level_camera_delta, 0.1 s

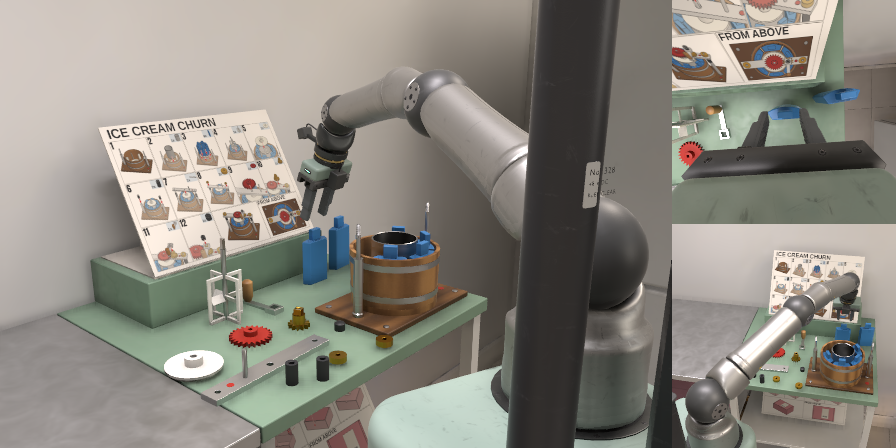R -48 354 1358, -25 94 22, 66 0 75, 44. Base. Camera 512, 0 27 96, 100 1 0

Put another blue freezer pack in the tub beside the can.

R499501500500501500500
